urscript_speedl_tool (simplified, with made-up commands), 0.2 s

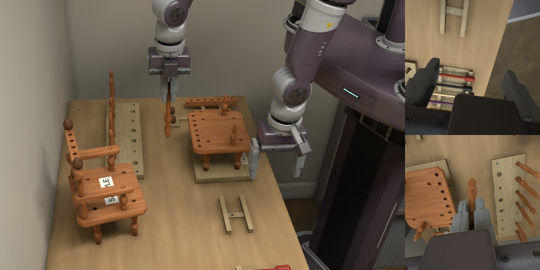R -45 658 1005, 0 100 0, -99 0 -14, 10. L 204 722 818, 0 100 0, 99 0 13, 90. Base. Camera 925, 4 61 79, 100 -6 0

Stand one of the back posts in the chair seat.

right: speedl(in_tool([0.081, -0.205, -0.019, 0.00, 0.00, 0.00]), a=5)
right: rq_move(254)
left: speedl(in_tool([-0.001, 0.001, 0.000, 0.00, 0.00, 0.00]), a=5)
left: rq_move(11)
set_base([0.000, 0.000, 0.00])
